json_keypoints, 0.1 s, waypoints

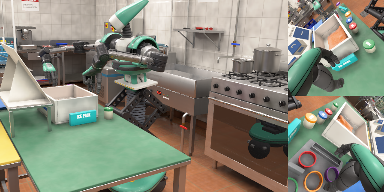R 485 -238 117, 0 3 -100, -1 100 3, 82, tips 15 -2 124, 24 96 125, 6 95 125, -10 40 66, -22 39 60. L 470 409 200, -1 1 -100, -8 100 1, 40, tips 15 -19 124, 24 -74 125, 7 -74 125, -10 -40 66, -21 -39 59. Base. Camera 1091 1772 548, -54 -81 -24, -83 55 3
{"right": {"points": [484.1, -240.8, 236.5, 485.0, -288.6, 115.2, 484.3, -186.5, 118.0], "thumb": [15.1, -1.7, 124.2], "index": [23.9, 95.5, 125.1], "middle": [6.3, 95.4, 125.4], "ring": [-9.7, 40.1, 65.9], "little": [-21.5, 38.8, 59.7]}, "left": {"points": [471.6, 408.5, 320.4, 467.8, 439.0, 200.6, 472.7, 379.4, 200.2], "thumb": [15.1, -19.4, 124.4], "index": [24.1, -74.2, 125.2], "middle": [6.5, -74.3, 125.0], "ring": [-9.6, -40.3, 66.0], "little": [-21.5, -38.9, 59.4]}, "base": [0.0, 0.0, 0.000]}

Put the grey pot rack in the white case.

{"right": {"points": [480.3, -266.7, 211.2, 480.6, -317.1, 90.8, 479.9, -214.3, 91.7], "thumb": [15.2, -1.8, 124.2], "index": [23.3, 96.0, 125.2], "middle": [6.5, 96.1, 124.9], "ring": [-9.8, 40.2, 65.5], "little": [-21.0, 38.9, 59.2]}, "left": {"points": [471.7, 408.3, 320.4, 467.9, 439.4, 200.6, 472.9, 378.8, 200.1], "thumb": [15.0, -19.3, 124.3], "index": [24.1, -74.1, 125.2], "middle": [6.6, -74.5, 124.8], "ring": [-9.7, -40.5, 65.4], "little": [-21.3, -39.0, 59.5]}, "base": [0.0, 0.0, -0.001]}
